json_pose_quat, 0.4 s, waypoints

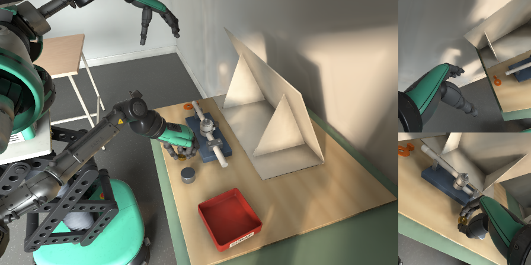R 412 -347 36, -1 0 -100, 99 -17 -1, 18, tips 15 30 124, 24 62 125, 6 64 125, -10 43 56, -22 42 51. L 495 -41 261, 0 0 -100, -100 0 0, 96, tips 15 12 123, 21 -106 124, 4 -106 125, -13 -107 122, -28 -104 102. Camera 268 -786 533, 31 67 -67, 89 -46 -5
{"right": {"position": [0.412, -0.347, 0.036], "rotation": [0.002, -0.764, -0.646, 0.005], "gripper": 0.018, "thumb": [0.015, 0.030, 0.124], "index": [0.024, 0.062, 0.125], "middle": [0.006, 0.064, 0.125], "ring": [-0.010, 0.043, 0.056], "little": [-0.022, 0.042, 0.051]}, "left": {"position": [0.495, -0.041, 0.261], "rotation": [0.000, 0.708, -0.707, -0.001], "gripper": 0.096, "thumb": [0.015, 0.012, 0.123], "index": [0.021, -0.106, 0.124], "middle": [0.004, -0.106, 0.125], "ring": [-0.013, -0.107, 0.122], "little": [-0.028, -0.104, 0.102]}}

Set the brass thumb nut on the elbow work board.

{"right": {"position": [0.412, -0.347, 0.024], "rotation": [0.002, -0.763, -0.646, 0.006], "gripper": 0.003, "thumb": [0.017, 0.044, 0.121], "index": [0.022, 0.054, 0.123], "middle": [0.005, 0.055, 0.122], "ring": [-0.011, 0.042, 0.056]}}
